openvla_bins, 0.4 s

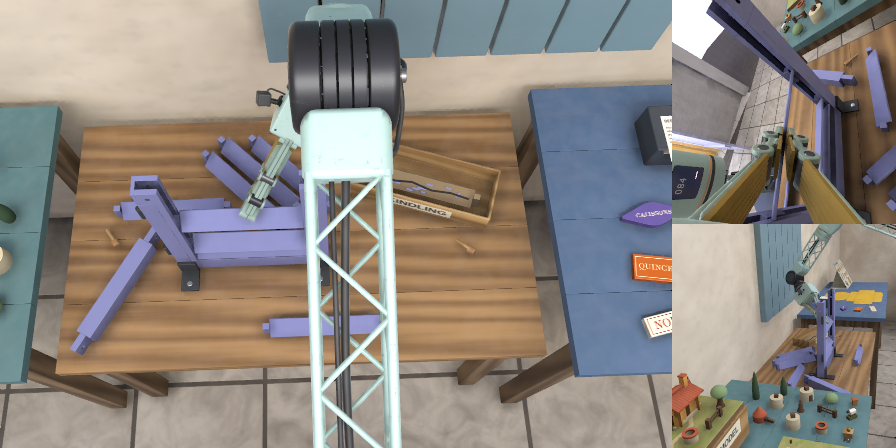R -162 -32 1273, -47 82 32, -3 -38 92, 5. Camera 1428, 0 -37 -93

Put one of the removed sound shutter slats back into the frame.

128 147 175 128 128 128 0
